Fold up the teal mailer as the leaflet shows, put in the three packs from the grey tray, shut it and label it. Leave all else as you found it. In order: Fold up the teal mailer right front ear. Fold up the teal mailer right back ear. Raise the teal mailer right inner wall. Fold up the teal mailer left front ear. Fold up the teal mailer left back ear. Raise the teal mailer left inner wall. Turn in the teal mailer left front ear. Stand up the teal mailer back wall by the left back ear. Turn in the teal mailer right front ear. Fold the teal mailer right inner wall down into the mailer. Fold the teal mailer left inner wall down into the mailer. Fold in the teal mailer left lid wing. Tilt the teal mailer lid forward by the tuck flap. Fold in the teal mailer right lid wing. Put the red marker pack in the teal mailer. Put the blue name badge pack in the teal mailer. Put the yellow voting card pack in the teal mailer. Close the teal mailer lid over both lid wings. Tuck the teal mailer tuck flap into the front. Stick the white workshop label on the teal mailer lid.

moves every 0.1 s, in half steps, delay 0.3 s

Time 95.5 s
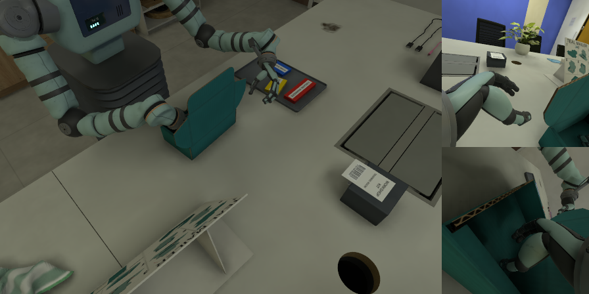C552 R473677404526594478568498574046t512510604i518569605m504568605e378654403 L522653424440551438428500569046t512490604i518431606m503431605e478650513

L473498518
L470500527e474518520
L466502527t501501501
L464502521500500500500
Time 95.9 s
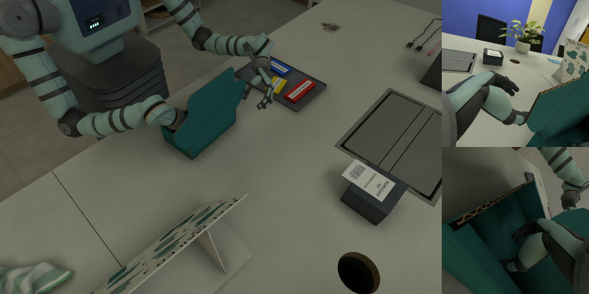C552 R473677403526594478568498574046t512510604i518569605m504568605e378654403 L517654422441550437427499569046t512490604i518431606m503431605e474653514

L463502511
Ri504502501 L462502499t501505501
L463498491t501507500
L469496485t502507500
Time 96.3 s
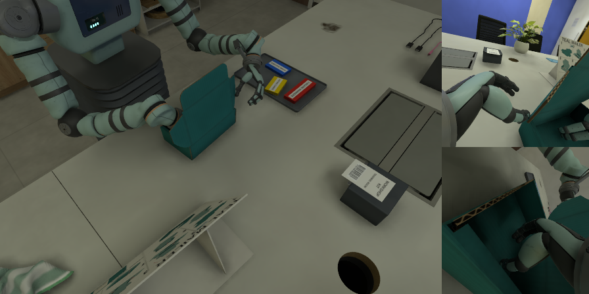C552 R473677403526594478568498574046t512510604i518569605m504568605e378654403 L509654427441551437427500568042t512486605i518431606m503431605e468656518

L474494480t502508500
L485496485e500500498
L496498496e506498505
L507496509t503502500e515496517
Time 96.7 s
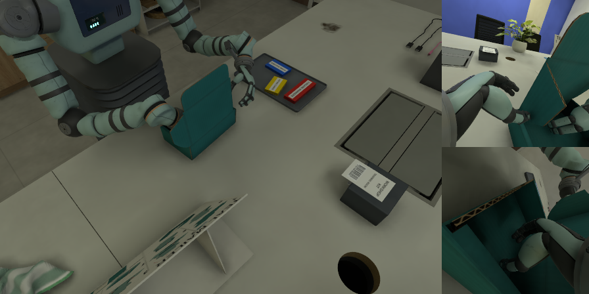C552 R473676404526594478568498574046t512510604i518569605m504568605e378654403 L503654424441550437427500569047t512490605i518431606m503431605e464658518

L516492523e520494524
L532486543t502500500
L543476558500500498500t501501500i500498500m500498500
L538446549505498490500t499500500
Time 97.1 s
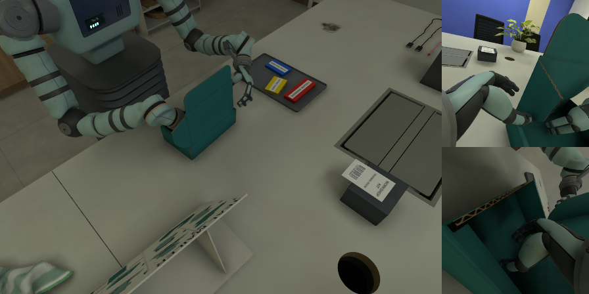C552 R473677403526594478568498574046t512510604i518569605m504568605e378654403 L503653425441551437427500569050t513494605i518431606m503431605e466657520

L525416528510496479500t499499500e550470518
L506400503514496471500e556462499
L490394483515496467500e565454482
Ri504503501 L475400462517496466500t499499500e565450462
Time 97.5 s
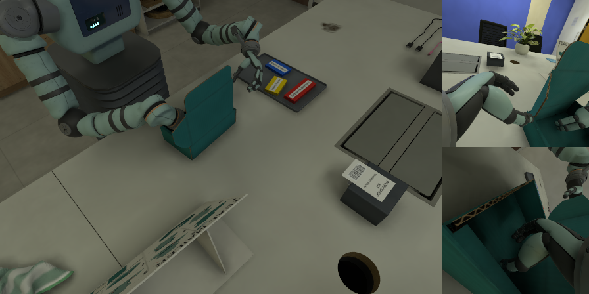C552 R473676404526594478568498574046t512510604i518569605m504568605e378654403 L511645435445555438426502568052t514494605i518430606m503429605e473654528

L459412447517496466500e557448443
L448422436515496465500e548448426
L442436431515496467500e537448415
L438462429514496471500e519460412
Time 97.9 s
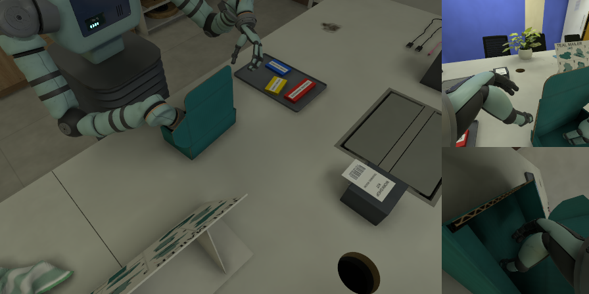C552 R473676404526594478568498573046t512510604i518569605m504568605e378654403 L509624430463575445426513566051t513493605i518429606m503429605e487644524

L440484435510498477500e499476422
Ri503503500 L456496452507500485500
L471498470503500492500
L487500487
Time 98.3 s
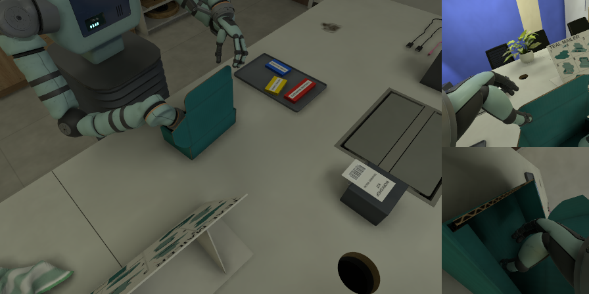C552 R473676403526594478568498574046t512510604i518569606m504568605e378654403 L495613414486587453429524566051t513493605i518429606m503429605e494633502

hold
hold
hold
L498504500t500495500i500504500m500506500
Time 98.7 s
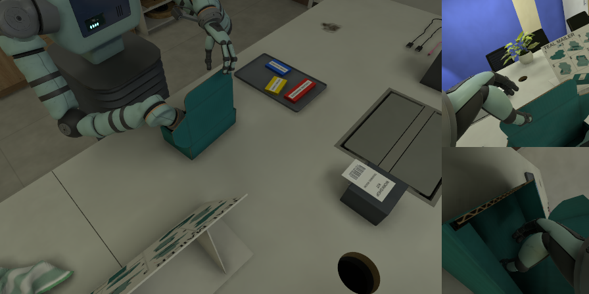C552 R473677403526594478568498574046t512510604i518569605m504568605e378654403 L491613410490589455430526566051t513493605i518429606m503429605e493632498

L494510499t500490500i500510500m500511500
L488518497t500489500i500511500m500512500
Ri504502501 L486524497t500489500i500511500
L488520497t500496500m500506500
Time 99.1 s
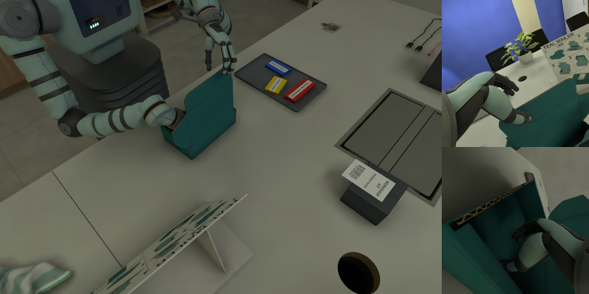C552 R473677403526594478568498574046t512510604i518569605m504568605e378654403 L490614410489588455430526566042t513489605i518433606m503434606e492633498

L492514499t500496500i500507500m500506500
Ri503501501 Lt500495500i500507500m500506500
L500500500t500495500i500507500m500506500
Lt500494500i500507500m500506500
